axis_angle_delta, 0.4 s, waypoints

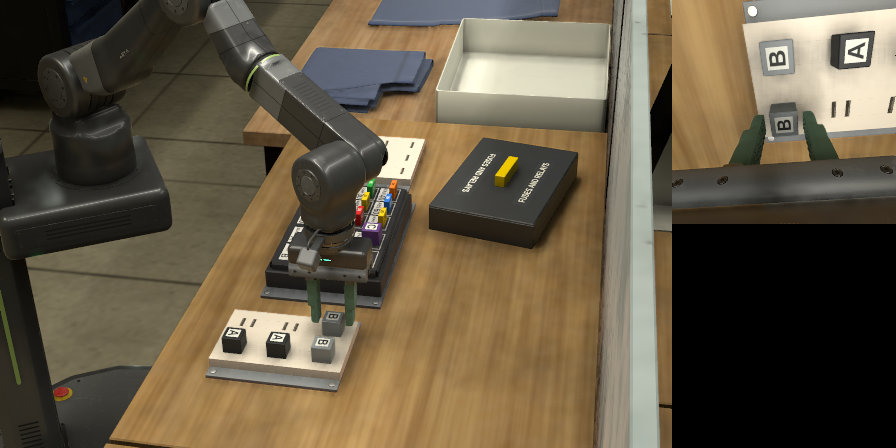R 312 -631 51, 0 0 -100, -85 52 0, 39. Base. Camera -73 -1904 963, 26 83 -50, 95 -32 -4

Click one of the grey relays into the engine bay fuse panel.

position: 0.0 0.0 -1.4; rotation: -0.99 -0.03 -0.15 0.2
base: 0.0 0.0 0.0
